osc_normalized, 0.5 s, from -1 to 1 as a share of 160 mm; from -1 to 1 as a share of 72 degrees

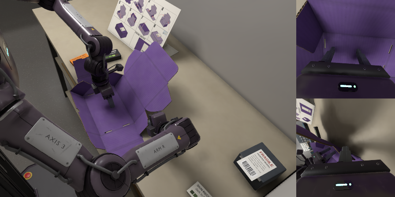R 504 -168 886, 2 76 -65, -2 -65 -76, 0. L 416 43 856, 17 0 -99, -3 -100 0, 70. Base. Camera 198 -618 1665, 35 55 -76, 87 -48 6

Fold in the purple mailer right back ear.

[-0.361, 0.291, 0.126, -0.164, -0.042, -0.044, 1.00, -0.004, 0.001, -0.001, 0.000, 0.000, 0.000, -0.28, 0.000, 0.000, 0.000]
